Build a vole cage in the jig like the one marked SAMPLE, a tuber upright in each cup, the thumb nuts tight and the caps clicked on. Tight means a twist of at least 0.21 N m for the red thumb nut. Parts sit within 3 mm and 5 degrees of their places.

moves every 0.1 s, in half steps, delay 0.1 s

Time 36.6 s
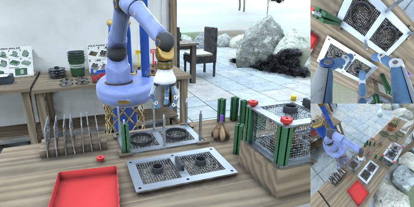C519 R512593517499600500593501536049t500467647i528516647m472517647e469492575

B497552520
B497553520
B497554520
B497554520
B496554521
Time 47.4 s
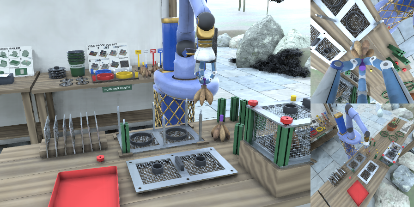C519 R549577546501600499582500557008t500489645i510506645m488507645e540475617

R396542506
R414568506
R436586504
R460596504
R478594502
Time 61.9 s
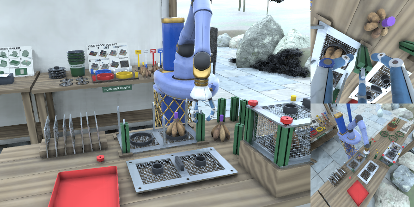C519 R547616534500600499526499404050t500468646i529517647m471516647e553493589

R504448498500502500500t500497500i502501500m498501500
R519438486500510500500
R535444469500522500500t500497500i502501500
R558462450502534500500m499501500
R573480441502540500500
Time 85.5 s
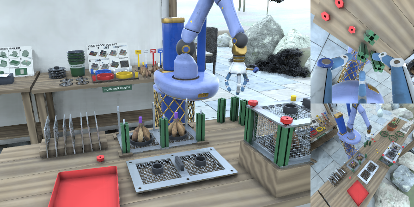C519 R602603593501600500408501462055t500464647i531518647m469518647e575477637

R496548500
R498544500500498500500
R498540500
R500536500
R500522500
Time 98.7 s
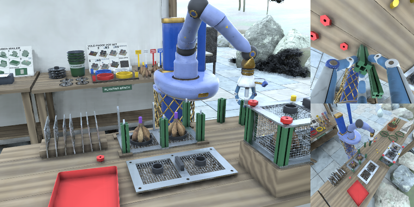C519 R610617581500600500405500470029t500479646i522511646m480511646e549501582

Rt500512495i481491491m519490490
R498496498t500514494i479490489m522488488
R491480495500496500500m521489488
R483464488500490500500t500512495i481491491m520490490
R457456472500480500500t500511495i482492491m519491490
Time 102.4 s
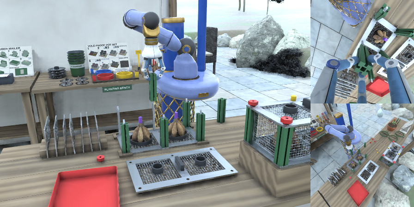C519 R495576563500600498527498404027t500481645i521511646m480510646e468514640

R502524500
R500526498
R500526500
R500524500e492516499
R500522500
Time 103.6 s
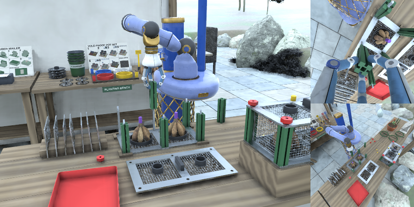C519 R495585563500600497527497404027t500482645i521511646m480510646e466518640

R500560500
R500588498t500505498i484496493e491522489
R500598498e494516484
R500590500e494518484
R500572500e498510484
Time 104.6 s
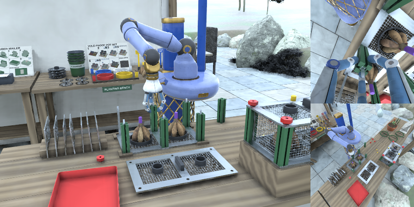C519 R495615563501600498527498404027t500481645i521511646m480510646e464523634

Rt500499500i501500500m499500500
Rt500499500i501501500m499501500
Rt500498500i501502500m499502500
Rt500498500i501502500m498502500
Rt500493500i505504500m495504500
Rt500490500i508506500m493505500
Rt500491501i506504501
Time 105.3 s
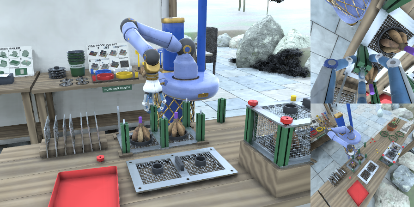C519 R495615562501600497527497404038t500475646i525514646m476513646e464524634

Ri502502501m497503500
hold
Rt500499500
Rt500499500
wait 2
R502470500
R506442499t500497500i502501500m497501500
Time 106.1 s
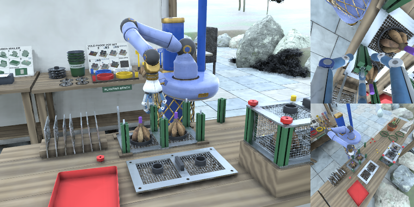C519 R495615563501600498527497404049t500467646i529516647m472517646e464523634

R531438493500492500500
R563454486502480500500
R591472481502472500500m499501500e517488446
R605484482502468500500i501501500e520494432
R611492489502466500500e525494427
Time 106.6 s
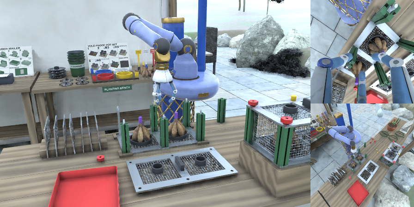C519 R510602560500600498541498409055t500464647i530517647m469518647e468517629

R614494497502464500500e531494425
R615494505502466500500e533494428
R614494513502470500500e539494430
R613496521500482500500e544490434
R611496530e550484439
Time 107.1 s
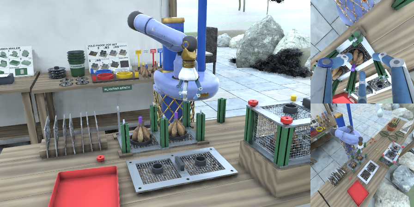C519 R540601561499600500565500424055t500464647i531518647m469518647e477515610

R606496538500498498500e555482443
R605498546e559482446
R599498553e562482452
R596500559e566480455
R591500568e570480459
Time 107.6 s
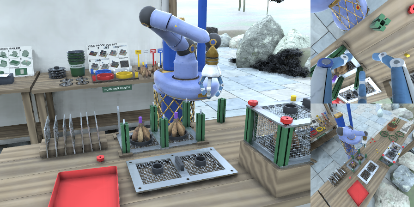C519 R567600573499600500567500425055t500464647i531518647m469518647e492509595

R583504572e573480463
R565508566e564486472
R545512550e548492479
R525508530e527498487
Re508502495
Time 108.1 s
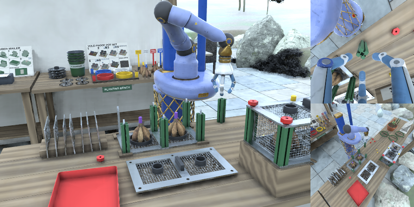C519 R584602589499600500567500425055t500464647i531518647m469518647e510505586

hold
hold
hold
hold
hold
R498522500
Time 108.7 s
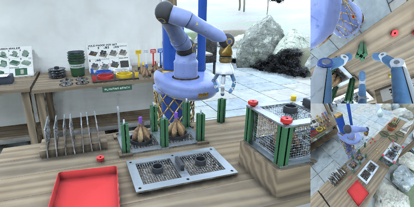C519 R585602589500600500566500425055t500464647i531518647m469518647e511505585

R496542502
R496548502
R498544502
R498540500498500500500
R500536500
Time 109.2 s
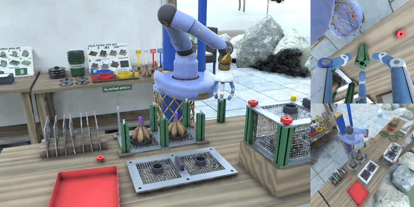C519 R584613590500600501566501425055t500464647i531518647m469518647e514508582

R500522500
hold
hold
Rt500503500i497498500m502499500
Rt500508500i492495500m507496500
Rt500512500i489494500m510494500
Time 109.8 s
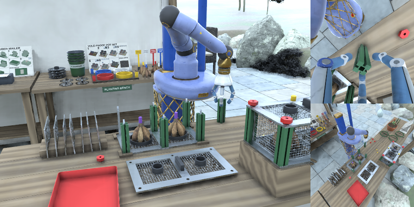C519 R584617589500600500566500425055t500465647i531518647m469518647e516510579

Rt500511500i490494500m510494500
Rt500504499i494497498m505497498
Rt500512495i484490492m516491493
Rt500516492i478487487m522488488
Rt500520490i473485484m526486485
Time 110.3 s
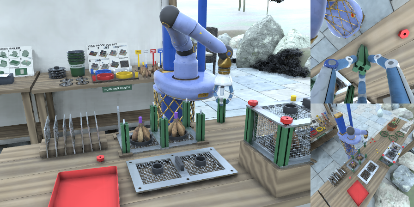C519 R584617589500600500566500425031t500477646i520511646m478512646e516510579

Rt500522488i470484480m529484481
Rt500521489i470485481
Rm529485482
hold
hold
R498474496500502500500e483494510
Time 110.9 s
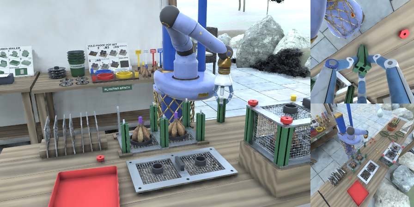C519 R584617589500600500566500425027t500480644i519510645m480510645e516510579

R493450487500504500500
R480438462500506500500
R466434437502510500500
R452438422502510500500
R442446417500510500500e438502540
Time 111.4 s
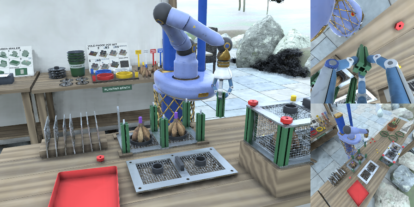C519 R580605582500600500563500422027t500480644i519510645m480510645e507506586

R434452420500512502500t500519490i471486481m529486482e443508536
R426456423500512502500
R421460427500510502500
R415462432498510502500
R410464438498510502500e459508536
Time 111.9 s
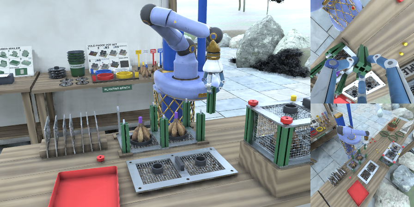C519 R563592562500600501555501417027t500480644i519510645m480510645e493507596

R404464443500510500500i470487481m529487482e459512536
R401466449500510500500e465508535
R399468455498510502500e469504535
R396470464498510502500e473506535
R392470468500510502500e475506535
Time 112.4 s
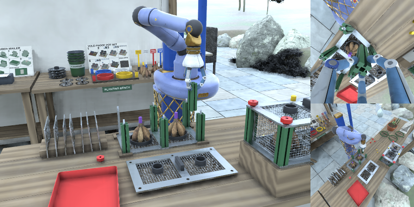C519 R538583547501600500548500412027t500480644i519510645m480511645e483509606

R391472476500510502500e477506534
R390474482500510502500e477506532
R388474489500508502500e479506534
R387474493500508502500t500517491i470487481m530487482e481506532
R388476501500508502500e481506532
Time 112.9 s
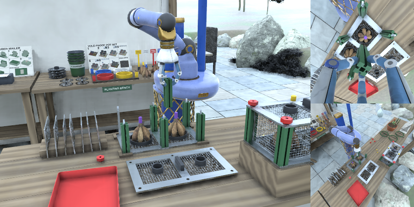C519 R509576541501600500540500408026t500481644i519510645m480511645e476511615

R388478507500510502500e483506532
R389482513500508502500
R389484519500508502500
R388486525500508502500
R390490531500508502500
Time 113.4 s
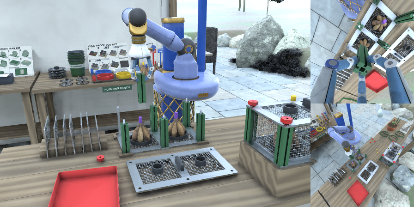C519 R480570543501600500533500406026t500481644i519510645m480510645e471514624

R401500532500508502500
R411512533500508502500
R440522524t500517492i469488481m531488481e484520520
R471526513
R492518503
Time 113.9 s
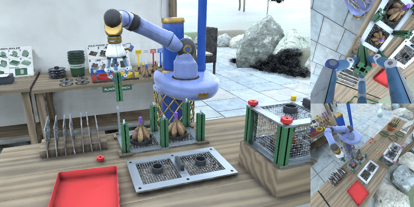C519 R456572551501600500527500404026t500481644i519510645m480511645e468517631

hold
Rt500515493i470489482m529489483
Rt500514493i471489483
Ri472490484m528490484
Rt500513494
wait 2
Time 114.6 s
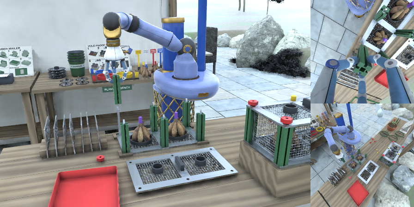C519 R455574551500600500527500404026t500481644i519511645m480511645e467518631

R500508500496500502500
R500516500494500503500t500512494i473491485m527491485
R500522502
R500524500
R500528500
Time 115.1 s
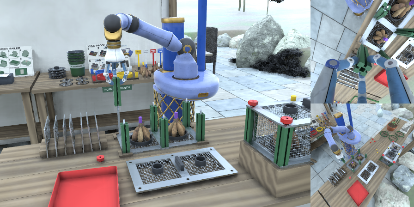C519 R455577551499600498527498404027t500481644i519511645m480511645e466519633

R500528500i472491484m528490484
R500528500
R502526500
R500516500
Rt500511495m528491485
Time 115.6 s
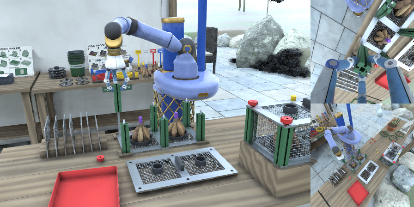C519 R455585551499600498527498404026t500481644i519511645m480511645e465522633

hold
hold
R500528500
R500560500
R500586498e493522495
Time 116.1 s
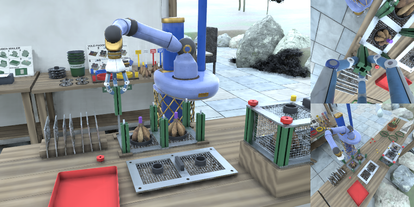C519 R454589551499600498527498404027t500481645i519511645m480511645e464523633

R500598500e493522495
R500590500e497514490
R500572500e499510490
R502552500t500510496i472492485m528492485e499508492
R502538500e499504494
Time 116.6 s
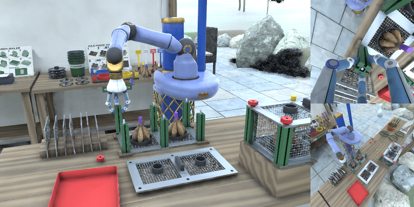C519 R454611551499600498527498404027t500481645i519511645m480511645e463528631

R500520498e502498496
Rt500508497i479494490m520492490
R500500500t500503499i492498497m508498497
Rt500499500i501500500m500501500
Rt500499500i501501500m499501500
Rt500498500i501501500m499501500
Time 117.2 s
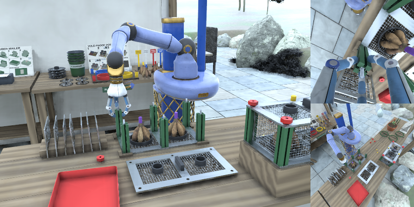C519 R455615551499600498527498404029t500480645i520511646m478511646e463529630

Rt500498500i501501500m499501500
Rt500493500i505503500m496503500
Rt500490500i507505500m493506500
Rt500492501m494505501
Rt500495501m497502501
Ri501501501
